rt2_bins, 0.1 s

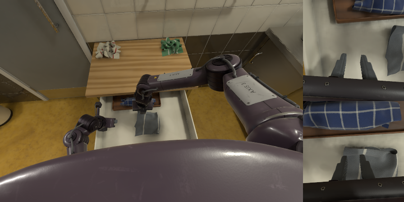R 440 19 69, 9 10 -99, 1 -99 -10, 26. L 387 194 80, 34 -23 -91, -23 -96 15, 29. Base. Camera 119 -7 787, 47 -5 -88, -11 -99 0

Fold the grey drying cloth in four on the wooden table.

0 128 132 126 124 123 127 196 128 129 128 128 128 128 187 128 128 128
